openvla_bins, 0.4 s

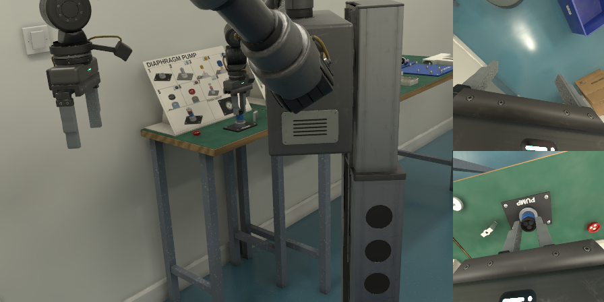R 49 -152 1940, 7 94 33, -69 28 -67, 28. L -249 -36 912, 7 94 33, -6 33 -94, 110. Base. Camera 563, -7 -94 -33

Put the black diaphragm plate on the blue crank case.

128 129 128 128 128 128 101 128 128 128 128 128 128 255 128 128 128
